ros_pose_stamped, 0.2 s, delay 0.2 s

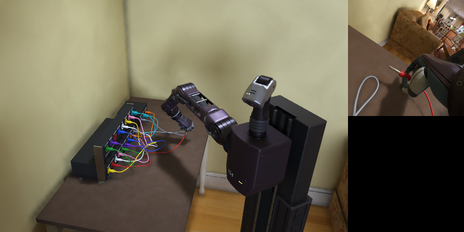R -28 -653 65, -12 -14 -98, -77 64 0, 2, tips 14 29 90, 15 49 92, 5 38 53, -8 36 47, -19 35 42. Base. Camera 768 763 1054, -39 -78 -48, -90 44 1
pose: {position: {x: -0.0282, y: -0.6526, z: 0.0651}, orientation: {x: 0.425, y: -0.900, z: 0.039, w: 0.086}}
gripper: {position: 0.0017}
thumb: {thumb_x: 0.0145, thumb_y: 0.0288, thumb_z: 0.0896}
index: {index_x: 0.0153, index_y: 0.0486, index_z: 0.0917}
middle: {middle_x: 0.0053, middle_y: 0.0377, middle_z: 0.0528}
ring: {ring_x: -0.0084, ring_y: 0.0359, ring_z: 0.0468}
little: {little_x: -0.0185, little_y: 0.0351, little_z: 0.0425}
base: {forward: 0.0000, left: 0.0000, turn_left: 0.000}

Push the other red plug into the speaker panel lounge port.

pose: {position: {x: -0.0296, y: -0.6539, z: 0.0642}, orientation: {x: 0.425, y: -0.900, z: 0.038, w: 0.085}}
gripper: {position: 0.0000}
thumb: {thumb_x: 0.0165, thumb_y: 0.0428, thumb_z: 0.0826}
index: {index_x: 0.0183, index_y: 0.0346, index_z: 0.0827}
middle: {middle_x: 0.0053, middle_y: 0.0377, middle_z: 0.0527}
ring: {ring_x: -0.0085, ring_y: 0.0356, ring_z: 0.0472}
little: {little_x: -0.0183, little_y: 0.0351, little_z: 0.0424}
base: {forward: 0.0137, left: 0.0158, turn_left: 0.000}
